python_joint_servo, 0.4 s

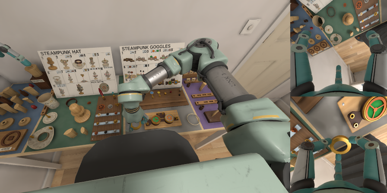R joints 92 10 -106 123 -125 91 61, 328 12 880, 1 0 -100, -89 -45 -1, 51, tips 0 -29 146, 32 19 146, -31 17 146. L joints -20 142 13 87 -70 96 -111, 450 420 1183, 0 0 -100, 0 -100 0, 142, tips 0 82 147, 71 -41 147, -71 -41 147. Torso joints 360. Base. Head -8 52. Camera 100 -8 1387, 61 -9 -79, -14 -99 0
right.servo_j([1.602, 0.169, -1.841, 2.150, -2.176, 1.589, 1.061])
right.gripper.move(0.051)
right.move_thumb(0.000, -0.029, 0.146)
right.move_index(0.032, 0.019, 0.146)
right.move_middle(-0.031, 0.017, 0.146)
left.servo_j([-0.351, 2.475, 0.219, 1.518, -1.215, 1.674, -1.936])
left.gripper.move(0.142)
left.move_thumb(0.000, 0.082, 0.147)
left.move_index(0.071, -0.041, 0.147)
left.move_middle(-0.071, -0.041, 0.147)
torso.move(0.360)
base.move(0.000, 0.000, 0.000)
head.move(-0.140, 0.907)

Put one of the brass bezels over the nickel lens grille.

right.servo_j([1.764, 0.314, -2.017, 2.263, -2.070, 1.370, 0.063])
right.gripper.move(0.037)
right.move_thumb(0.000, -0.011, 0.138)
right.move_index(0.007, 0.006, 0.136)
right.move_middle(-0.005, 0.004, 0.135)
left.servo_j([-0.352, 2.475, 0.219, 1.518, -1.215, 1.674, -1.937])
